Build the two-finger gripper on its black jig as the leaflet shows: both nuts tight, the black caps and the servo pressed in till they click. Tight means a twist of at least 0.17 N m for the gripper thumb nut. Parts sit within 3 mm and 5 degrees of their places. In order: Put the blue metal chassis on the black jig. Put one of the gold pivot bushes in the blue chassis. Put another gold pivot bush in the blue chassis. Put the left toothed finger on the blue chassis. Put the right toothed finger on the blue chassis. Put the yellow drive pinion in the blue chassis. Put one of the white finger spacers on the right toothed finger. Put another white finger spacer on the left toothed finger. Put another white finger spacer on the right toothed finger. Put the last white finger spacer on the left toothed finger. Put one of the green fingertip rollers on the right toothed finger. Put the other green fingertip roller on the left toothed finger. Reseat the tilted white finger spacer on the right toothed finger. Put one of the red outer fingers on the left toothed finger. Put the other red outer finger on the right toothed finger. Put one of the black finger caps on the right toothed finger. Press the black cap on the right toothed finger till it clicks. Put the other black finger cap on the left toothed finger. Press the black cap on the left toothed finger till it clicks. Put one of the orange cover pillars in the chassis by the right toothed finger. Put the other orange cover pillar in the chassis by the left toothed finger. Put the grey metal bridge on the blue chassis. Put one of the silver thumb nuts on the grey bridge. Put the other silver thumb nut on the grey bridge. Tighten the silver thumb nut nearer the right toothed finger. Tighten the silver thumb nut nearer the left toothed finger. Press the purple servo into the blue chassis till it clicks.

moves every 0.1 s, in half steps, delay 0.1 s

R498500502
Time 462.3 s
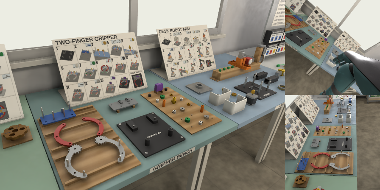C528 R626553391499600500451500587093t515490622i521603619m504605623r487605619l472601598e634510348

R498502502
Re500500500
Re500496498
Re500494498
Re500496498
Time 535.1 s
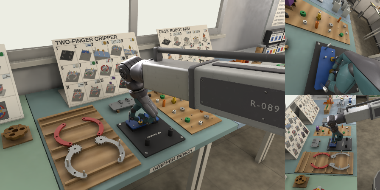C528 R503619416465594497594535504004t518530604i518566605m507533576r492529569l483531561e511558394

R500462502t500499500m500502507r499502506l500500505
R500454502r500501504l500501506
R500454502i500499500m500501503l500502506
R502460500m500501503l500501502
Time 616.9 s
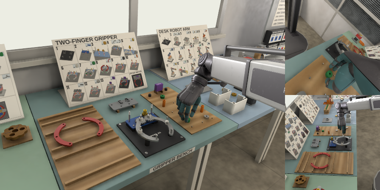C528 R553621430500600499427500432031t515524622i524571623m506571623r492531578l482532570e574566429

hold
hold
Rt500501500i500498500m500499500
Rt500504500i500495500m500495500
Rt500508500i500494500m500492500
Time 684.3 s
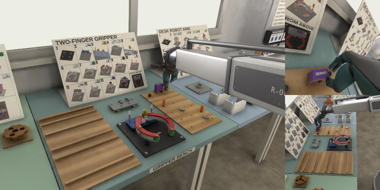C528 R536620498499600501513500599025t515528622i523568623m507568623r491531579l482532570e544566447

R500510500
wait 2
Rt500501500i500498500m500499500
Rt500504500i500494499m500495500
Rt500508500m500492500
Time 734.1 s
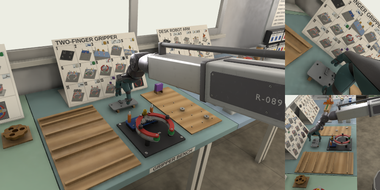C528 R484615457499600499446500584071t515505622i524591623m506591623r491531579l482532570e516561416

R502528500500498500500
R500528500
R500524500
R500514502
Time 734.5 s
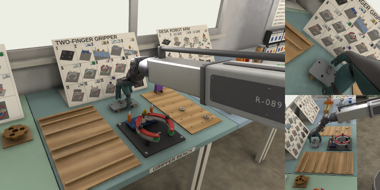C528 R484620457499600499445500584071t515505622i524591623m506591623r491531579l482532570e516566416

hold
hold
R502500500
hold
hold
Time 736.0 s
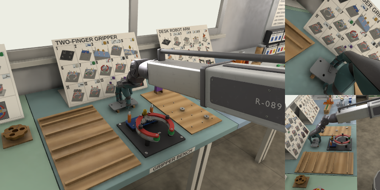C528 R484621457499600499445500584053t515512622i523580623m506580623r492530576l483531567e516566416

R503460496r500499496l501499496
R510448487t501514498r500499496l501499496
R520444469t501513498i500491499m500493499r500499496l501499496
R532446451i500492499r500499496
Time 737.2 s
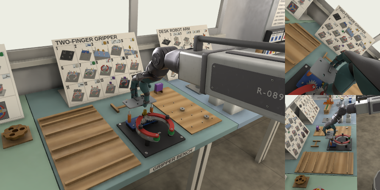C528 R504601425499600500445499584054t515512622i524580623m506581623r492529569l483531561e537548382

R507524491t500505499i499495500m500496499l500500503
Rt500509499i499493500m500494499r500500498l501500500
Rt500511499i499492500m500493499r500499496l501500497
Rt501513498i499491499m500493499l501500496
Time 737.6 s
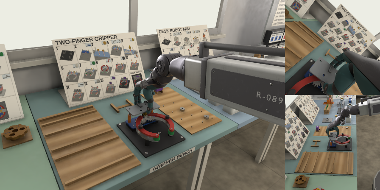C528 R506604423499600500445500584053t515511622i524580623m507580623r492530571l483531563e537550381

R500500500r500499496l501500497
Rr500500496l501500497
Rt501510499i500494500m499495499r500500496
Rt500507499i500495500m500496499
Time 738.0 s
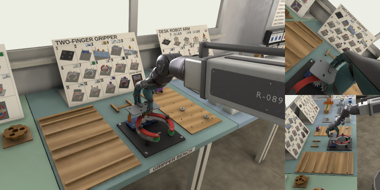C528 R505604422499600500445500584053t515512622i524579623m507580623r492529566l483531558e537550381

Rt500505499m500497499l500500502
Rt500504499i500496500r500501501l500500504
Rt500503499m500497500r500501503l500500505
R500502502502502498500r499501504l501500506
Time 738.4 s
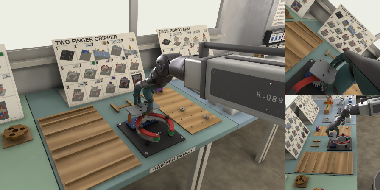C528 R505604422499600500445500584054t515512622i524580623m507580623r492529567l483531559e537550381

R500502502505502495500t500504499i499495500
R500504502507502495500t500506499i499494500m499495499l501501502
R500504502t500507499r500499497l501501499
R500506502t500509499i500493500m500494499r500499496l501500498
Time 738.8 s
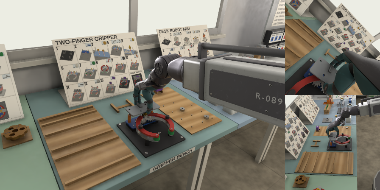C528 R506605423502600504446498584054t515512622i524580623m506580623r492530571l483531563e536551379

R500506502t500510499r500499496l501500497
R500506502t500511498i499493499m500494499r500499496l501500497
R500508500r500500496l501500497
R500508500r500500496
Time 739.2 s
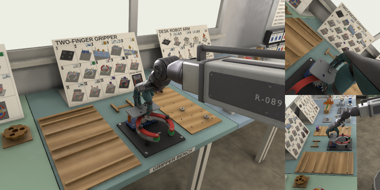C528 R505607423502600504446498584053t515512622i524580623m507580623r492529567l483531559e536553379

R500506502t501507499i500494500m500495499
R500506502t500505499i500495500m500496499r500500499l501500502
R500506502t500504499m500497499r499501501l501500504
R500506502t500503499i500496500r499501503l501500505
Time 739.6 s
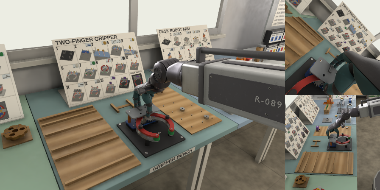C528 R505608423502600504446498584053t515512622i524580623m507580623r492529565l483531558e536554379

Rt500502499m500497500r499501504l500501506
R500504502r500500504l500501505
Rt500505499i499495500
Rt501509499i499494500m500495499r500500498l501500500
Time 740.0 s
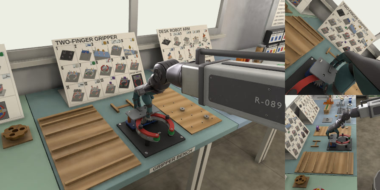C528 R505609423502600504446498584054t515511622i524580623m507580623r492530571l482531564e536555380

Rt501510499i499493500m499494499r500499496l501500497
Rt501509499i499494500r500499496l501500496
Rt500504500i500497500m500498500r500500499l501500500
Rt499500500i500501500m501500500r500501503l500500502
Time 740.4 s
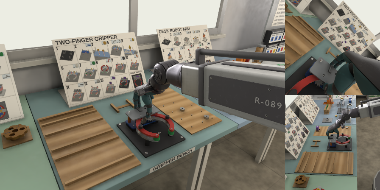C528 R505609423502600504446498584053t515511622i524580623m506580623r492529569l483531560e536555380

R502502502t500499500m501501500r500501503
Ri500501500m500501500l500500502
R500502502t500499500i500501500m500501500
Ri500502500m500502500
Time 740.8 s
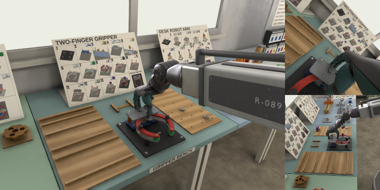C528 R505610423502600504446498584057t515509623i524582623m507582623r492530572l483531563e536555380

Rt500495499i500505500m500505500
Rt500493499i500509499m500509499r499500503l500501502
R500492500r499501503
R500482500t500499500r500501503l500501502
R500474502r500501503l500501502
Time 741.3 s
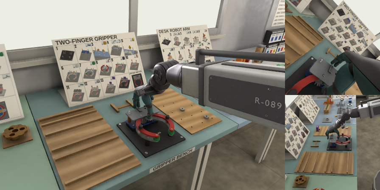C528 R505608423502600504446498584073t515503622i524590622m507590623r491531574l482532565e536553379

R500468502l500501505
R500474502r500500502
hold
R500498502
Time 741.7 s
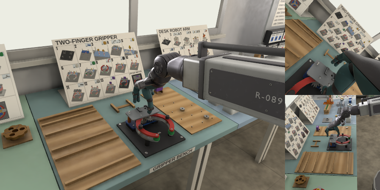C528 R505603423502600504446498584072t515504622i524591622m507591622r491531578l482532569e536549379

Rl500500501
hold
R507494507500498500500t500503500i500491501m499496501l500500501
R520484513498494500500t500507500i500488501m499492501
R537482523498492500500t500510500i500486500m500490500
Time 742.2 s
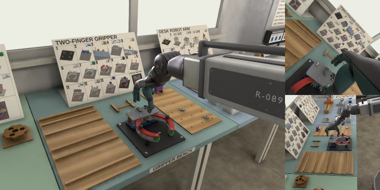C528 R506602423502600504445498584067t515506622i524586623m506589623r492531578l482532570e538548381

R557490533498488500500t500510500i500489500m500489500
R572502543498486502500t500508500i500496500m500489500
R581510550498484502500t500506500i500496500m500495500
R585514551498484500500t500506500m500495500
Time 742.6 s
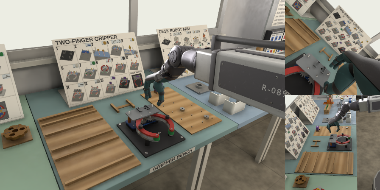C528 R520600431501600502437499578042t515517622i524574623m506575623r492531578l482532570e552548390

R588514553498484500500t500499500i500499500m500499500
R585518551498482500500t501506498i499494499m500492498r500500498l501500499
R584526551498482500500t500501500i500499500m500498500r500500499l500500501
R575534545498484500500t500504500l500500501
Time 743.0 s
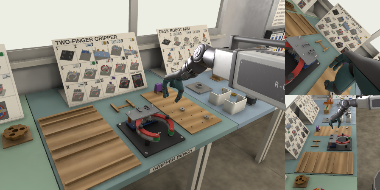C528 R539604442500600501427499569032t515522621i523569623m506569622r492531578l482532570e569551404

R561544536498486500500t501511498i500496500m500496499r500500499l501500500
R540550525498490500500t500501500i500501500m500501500r499500500l500500501
R518546512498492500500t500498501
R506532503t499496501
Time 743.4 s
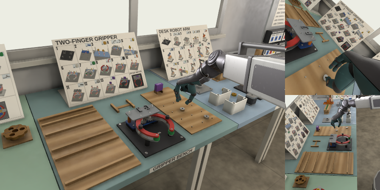C528 R550614449499600499421499561027t516527621i524569623m506569622r491531578l482532570e578560412

R502514502
hold
Rr501500500
hold
hold
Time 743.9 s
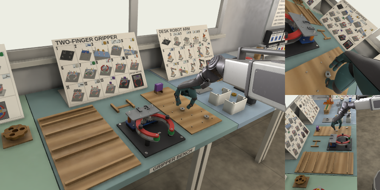C528 R551616449499600499420499560032t515524622i524571623m506571623r492531579l482532571e579561412

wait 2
R498512500
R498522500
R498522502
R498518502
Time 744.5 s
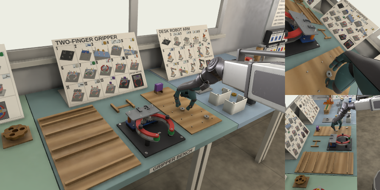C528 R550620449499600499420500560032t515524622i524571623m506571623r492531579l482532571e578564413

R498510500
R500504500
hold
hold
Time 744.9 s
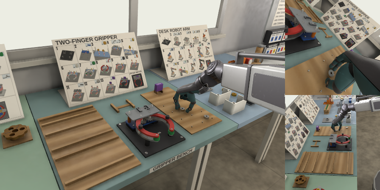C528 R550621449499600499420499560031t515524622i524571623m506571623r492531579l482532571e578565412

Rt500501500m500499500
Rt500505500i500496500m500495500
Rt500508500i500493500m500492500
Rt500504500i500491500m500495500
Rt500503500i500496500m500495500
Rt500503500i500496499
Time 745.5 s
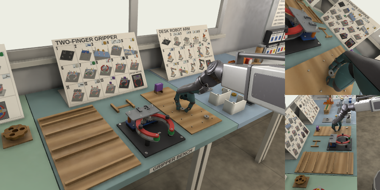C528 R550621449499600499420499560018t515530622i524563623m506564623r492531579l482532571e578565412

Rt500504500i500498500
Rt500503499r500500499l501500500
Rt501507497i499497499m500496498r500499496l501500497
Rt501510496i499495499m500495497l502499496
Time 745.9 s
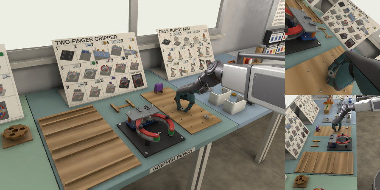C528 R550621449499600499420499560016t515531622i524562623m506563623r492531578l482532570e578565412

R500498502r500499496l502499496
R498484502t500510497i499494499m500494498r500499496l502499496
R496468501r500499496l501499496
R487452494r500499496l501499496
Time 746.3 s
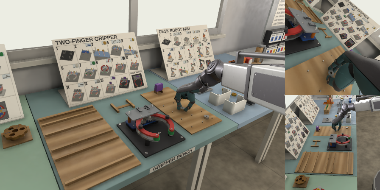C528 R550619449499600499420499560015t515532621i524561623m507562622r492530573l483531565e578562412

R476444485m499494498r500499496l501499496
R454444476t501511497r500499496l501500497
R433454465r500499496
R424466458r500499496l500501499
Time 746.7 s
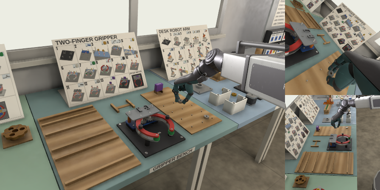C528 R542607445499600499420500560014t515532622i524561623m506561623r492529569l484530560e570552407

R420476456r500500496l500501499
R416482457l500501499
R416486457r499500497l500501499
R415486455
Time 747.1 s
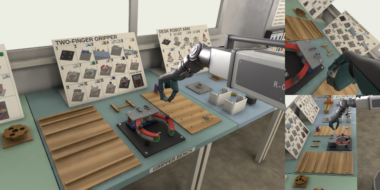C528 R524602435499600499420500560014t515532622i524561623m506561623r492528566l483531558e555548397

R417484454
R417486454r500501498
R418490456
R424496462
